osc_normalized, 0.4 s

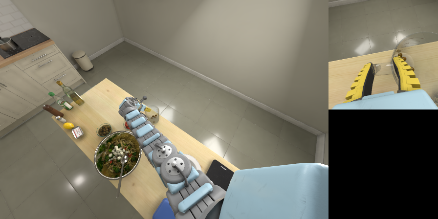R 538 -519 101, -25 -44 -86, -95 30 11, 49. Base. Camera 240 -64 969, 15 -49 -86, -96 -29 0

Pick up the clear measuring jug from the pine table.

[-0.002, 0.003, 0.252, 0.000, 0.000, 0.000, 0.15, 0.000, 0.000, 0.000]
